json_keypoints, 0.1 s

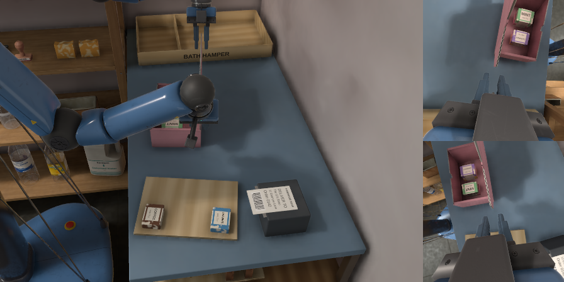R 578 -201 175, 14 50 -86, 97 -25 1, 22. L 677 187 173, -9 -38 -92, -97 23 0, 22. Base. Camera 388 -1003 902, 19 69 -69, 97 -25 2
{"right": {"points": [561.8, -260.9, 278.1, 557.8, -196.0, 175.1, 598.3, -206.5, 175.4]}, "left": {"points": [688.4, 232.7, 283.2, 657.3, 191.7, 172.8, 697.7, 181.9, 172.9]}, "base": [0.0, 0.0, 0.000]}

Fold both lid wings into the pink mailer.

{"right": {"points": [563.6, -255.9, 276.3, 559.6, -191.0, 173.3, 600.0, -201.5, 173.6]}, "left": {"points": [687.7, 227.1, 282.3, 656.5, 186.3, 171.9, 696.8, 176.4, 172.0]}, "base": [0.1, 0.1, 0.000]}
